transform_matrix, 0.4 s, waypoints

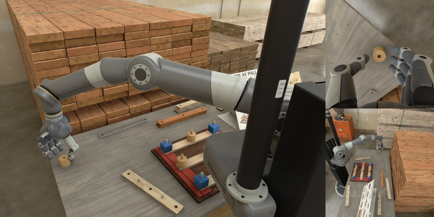R 461 657 59, 2 3 -100, 58 82 4, 56, tips 0 -41 176, 30 38 178, 0 39 179, -30 38 178. Base. Camera -392 428 701, 85 -20 -48, -23 -97 0
matrix: -0.817 0.576 0.020 0.461 0.576 0.817 0.029 0.657 0.001 0.035 -0.999 0.059; gripper: 0.056; thumb: 0.000 -0.041 0.176; index: 0.030 0.038 0.178; middle: 0.000 0.039 0.179; ring: -0.030 0.038 0.178
base: 0.000 0.000 0.000

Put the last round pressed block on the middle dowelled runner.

matrix: -0.818 0.575 0.021 0.460 0.576 0.817 0.031 0.657 0.001 0.038 -0.999 0.033; index: 0.030 0.037 0.178; middle: 0.000 0.038 0.179
